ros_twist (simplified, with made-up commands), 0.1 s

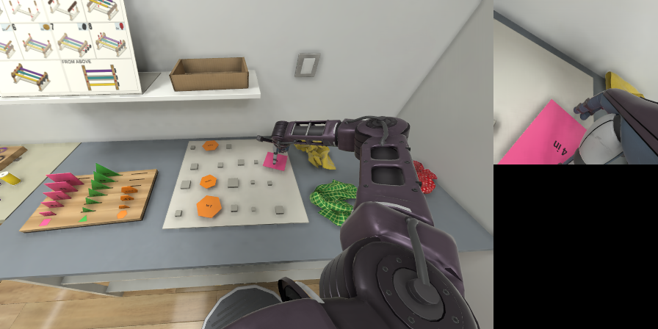R 529 -410 42, -7 7 -100, 68 -73 -10, 79, tips 13 -7 104, 20 85 106, 5 84 105, -8 34 55, -18 32 50. Base. Head -28 47. Camera 121 -41 557, 60 -32 -73, -47 -88 0

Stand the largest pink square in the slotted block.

twist: {linear: {x: -0.001, y: -0.002, z: -0.039}, angular: {x: 0.00, y: 0.00, z: 0.00}}
gripper: {position: 0.079}
thumb: {thumb_x: 0.000, thumb_y: 0.000, thumb_z: 0.000}
index: {index_x: 0.000, index_y: 0.000, index_z: 0.000}
middle: {middle_x: 0.000, middle_y: 0.000, middle_z: 0.000}
ring: {ring_x: 0.000, ring_y: 0.000, ring_z: 0.000}
little: {little_x: 0.000, little_y: 0.000, little_z: 0.000}
cmd_vel: {linear: {x: 0.000, y: 0.000}, angular: {z: 0.00}}
head: {pan: 0.00, tilt: 0.00}
